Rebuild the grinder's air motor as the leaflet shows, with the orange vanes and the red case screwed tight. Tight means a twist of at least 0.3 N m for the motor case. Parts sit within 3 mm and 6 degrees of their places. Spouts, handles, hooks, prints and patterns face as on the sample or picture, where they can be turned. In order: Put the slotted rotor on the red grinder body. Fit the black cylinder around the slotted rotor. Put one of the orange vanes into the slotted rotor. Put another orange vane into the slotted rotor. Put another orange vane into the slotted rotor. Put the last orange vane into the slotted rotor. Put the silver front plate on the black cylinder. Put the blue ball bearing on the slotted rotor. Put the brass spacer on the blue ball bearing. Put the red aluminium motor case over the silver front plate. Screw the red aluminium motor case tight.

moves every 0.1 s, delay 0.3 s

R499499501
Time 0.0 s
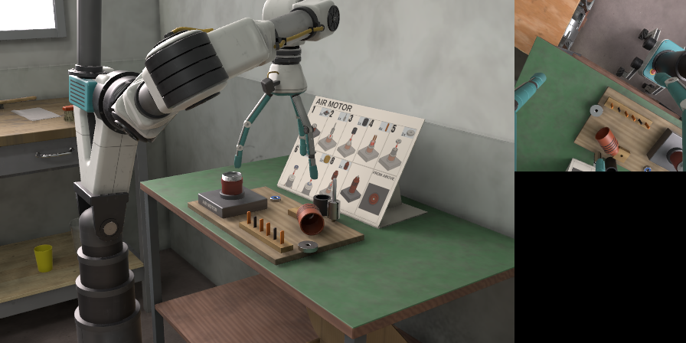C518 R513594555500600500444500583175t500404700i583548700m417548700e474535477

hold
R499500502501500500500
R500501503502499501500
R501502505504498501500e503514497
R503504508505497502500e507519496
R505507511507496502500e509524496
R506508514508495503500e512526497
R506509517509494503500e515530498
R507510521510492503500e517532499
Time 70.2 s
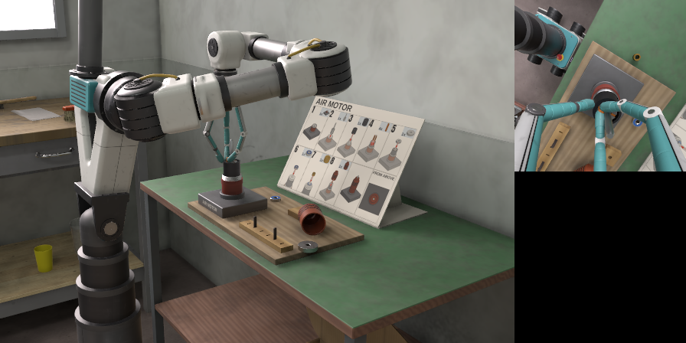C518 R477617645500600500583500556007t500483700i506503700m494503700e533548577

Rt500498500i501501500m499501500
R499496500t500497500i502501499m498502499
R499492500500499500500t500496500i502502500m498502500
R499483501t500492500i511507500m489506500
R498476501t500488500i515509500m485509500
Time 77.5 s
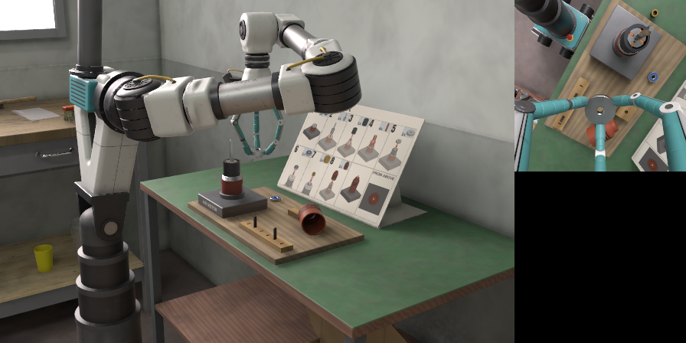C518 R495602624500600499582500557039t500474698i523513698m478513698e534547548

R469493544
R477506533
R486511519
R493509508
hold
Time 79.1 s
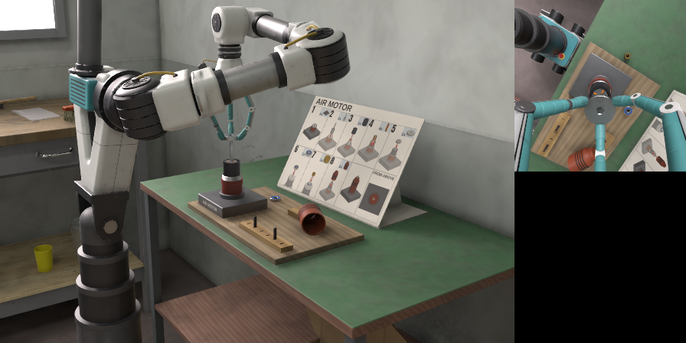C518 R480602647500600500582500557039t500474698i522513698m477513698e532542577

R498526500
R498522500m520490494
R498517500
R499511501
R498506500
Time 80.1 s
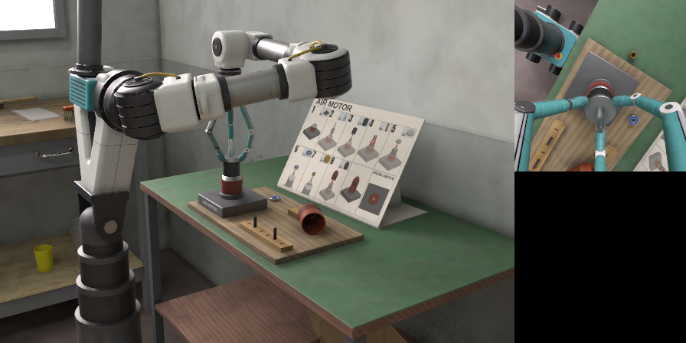C518 R480617647500600500582500557040t500474698i522513698m477513698e534550578

R499499501500501500500t500499500i501500500m499500500
R498498500t500499500i501501500m499501500
R498494500t500498500i501501500m499501500e500494495
R498488500t500498500i502501500m499501500e499493497
R499476501500501500500t500496500i503502500m497502500e498487496
R501465502500504500500i504502500m496502500
R509455504500510500500t500497500i504502500m496502500
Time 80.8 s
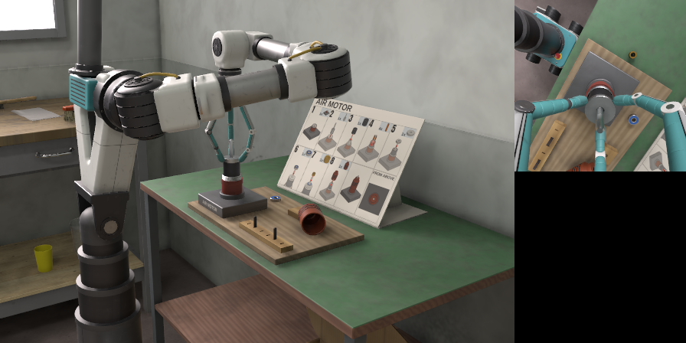C518 R480616647500600500583500556044t500471698i524515699m475515699e533548577

R518451507500515500500t500498501
R533462512500518500500t500498501
R545480516500519500500i501500501
R547508517500520500500t500499500e503506490
R543531515500520499500m499500500
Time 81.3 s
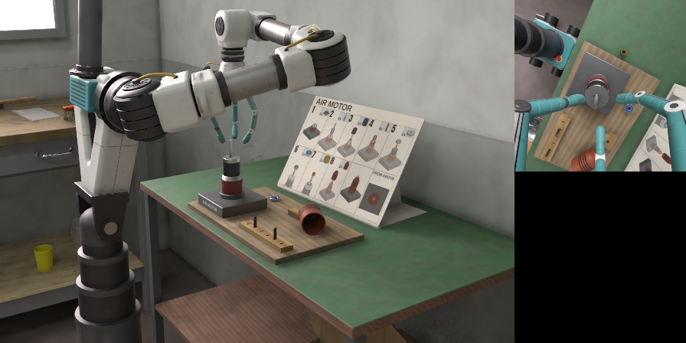C518 R484600649500600500589500545055t500466699i529517699m471517699e532540575

R532548512500520499500
R524557510500519499500
R518561507500518499500
R514562505500517499500
R511561504500516499500
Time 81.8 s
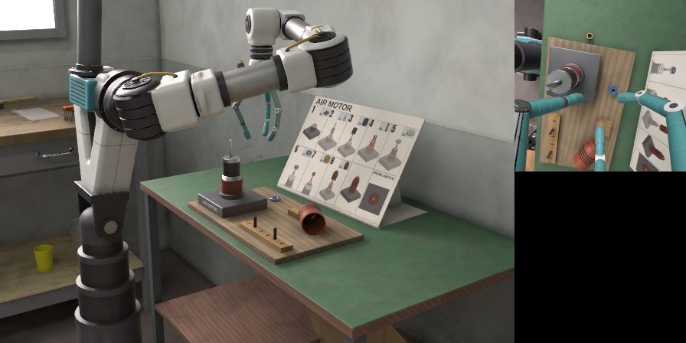C518 R502608655500600500598500517057t500465699i530517700m470517699e534547573

R509559504501515500500e503527500
R507550503501512500500
R505538502501509500500
R502522501500506499500
hold
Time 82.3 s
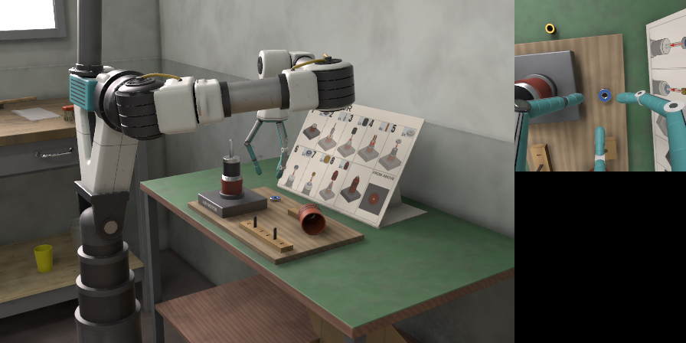C518 R508635657500600499600500493057t500465699i530517700m470517699e535559574

hold
hold
hold
R499507501t500504501i496498500m504498501
R499514502
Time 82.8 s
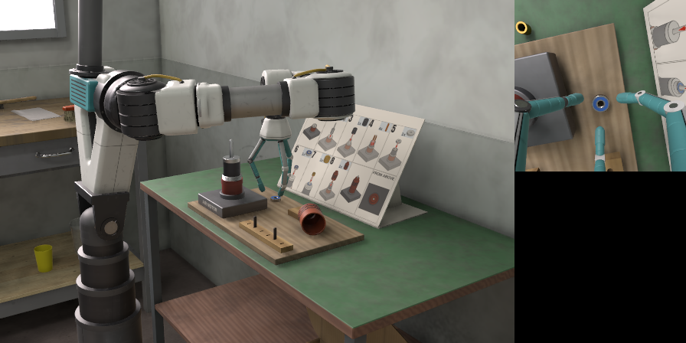C518 R509643658500600499599500486057t500465699i530517700m470517699e536561574

R499517501t500501500i498499499m501500500
R499514501t500506498i492495498m508496498
R499508500501500500500t500501500i499500500m501500500
Rt500501500
R499500500
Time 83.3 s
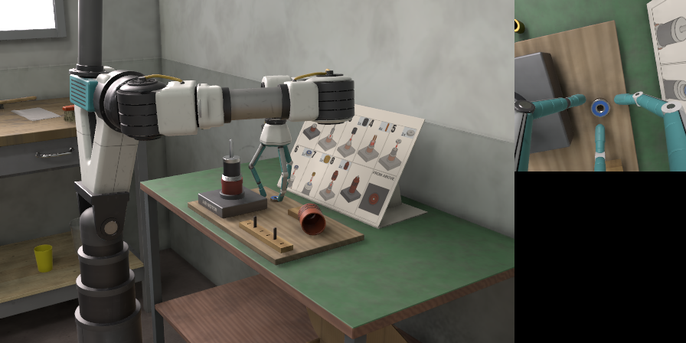C518 R509648658500600499599500486048t500469699i526515699m474515699e536564575

hold
Ri502501500m497501500
hold
Rt500505500i496497500m504498500
Rt500511500i491494500m509495500
Rt500507500i495497500m505497500
Rt500507498i490494497m510494497
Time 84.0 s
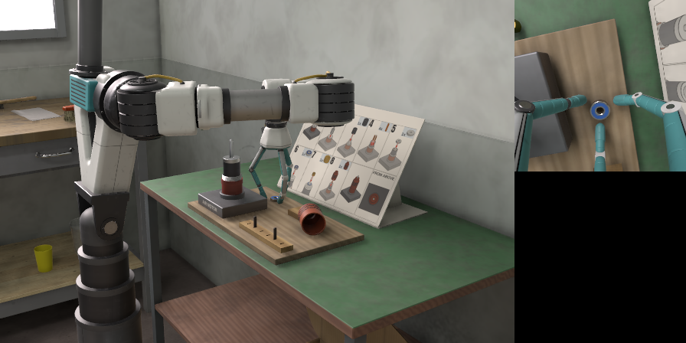C518 R509649658500600500599500486045t500471699i525515699m475514699e536565574

Rt500515495i480489493m519489493
Rt500520493i474485490m526485490
R498496501t500516495i481489493m520489493
R498491501i481489493m519488493
R497482500i480489492m520488492
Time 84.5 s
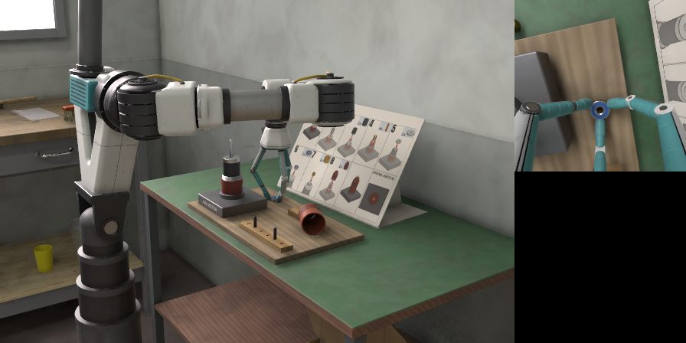C518 R509649658500600500599500486024t500481698i516509698m484509698e536565574

R495471499t500516495i479489492m520487492
R492459497
R487448496t500517495i478488492m521486492
R483442495m522486491
R481439494i478487491e496468498
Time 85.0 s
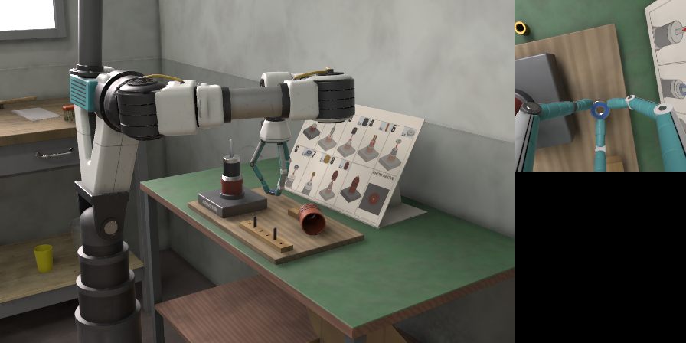C518 R509643658500600500599500486023t500482698i516509698m484509698e536563574

R479438493m523486490
R477438492
R474440491
R471442490
R465452487
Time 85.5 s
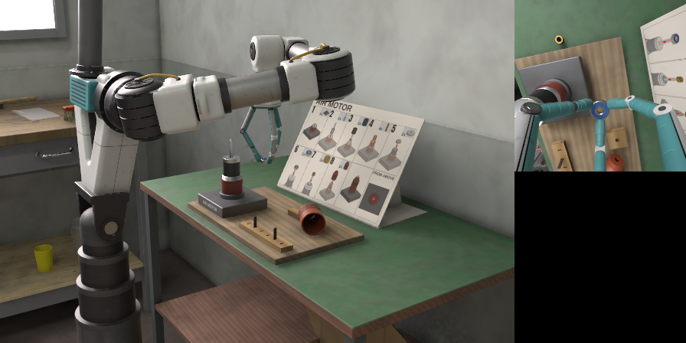C518 R501615655500600501599500486023t500482698i515509698m484509698e534548573

R457466485e493478502
R456485484
R464502487
R476509492
R487508496
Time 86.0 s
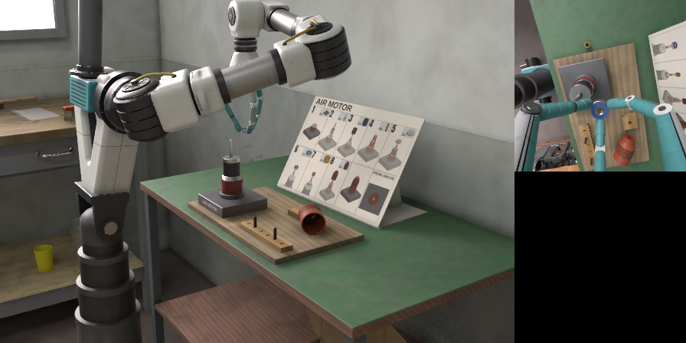C518 R486597649500600501599500486023t500482698i515509698m484509698e531537574

R494503499499500501500
hold
hold
hold
R499503500501500500500
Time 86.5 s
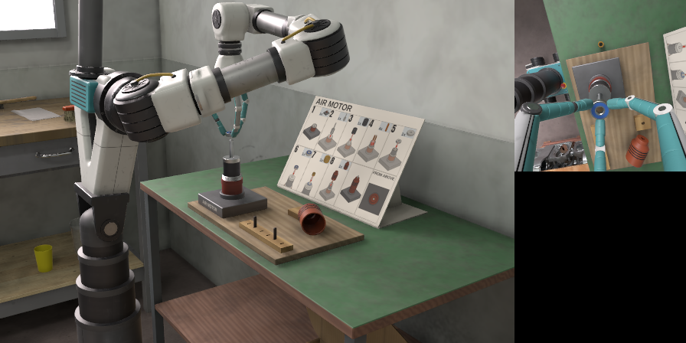C518 R480600646500600500599500486023t500482698i515509698m484509698e531537575

R498507500
R498510500501500501500
R499510501
R499514501501500500500
R499518500
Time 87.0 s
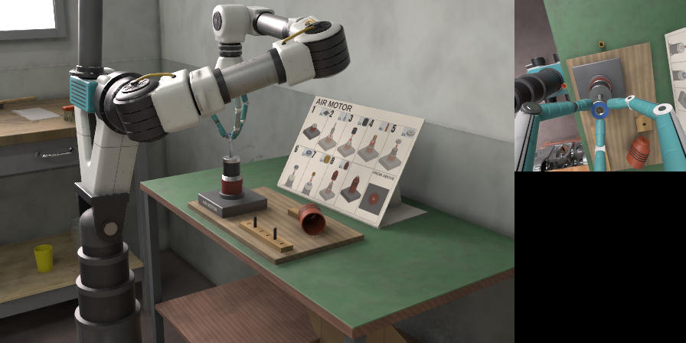C518 R480602646499600501599501486023t500482698i515509698m484509698e531539575

R498520500
R499519500
R498515500
R499512500
hold
